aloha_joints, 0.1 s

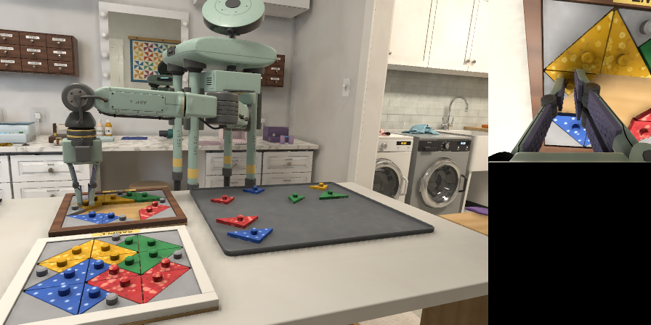R joints 29 97 90 70 84 92 83, 504 -564 36, 0 0 -100, 2 100 0, 13. Torso joints 605. Base. Camera 1373 -589 293, -86 47 -19, 47 88 4
[0.501, 1.686, 1.573, 1.217, 1.464, 1.609, 1.444, 0.10, 0.605, 0.000, 0.000, 0.000]

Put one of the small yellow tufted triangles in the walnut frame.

[0.498, 1.686, 1.573, 1.220, 1.464, 1.609, 1.444, 0.21, 0.605, 0.000, 0.000, 0.000]
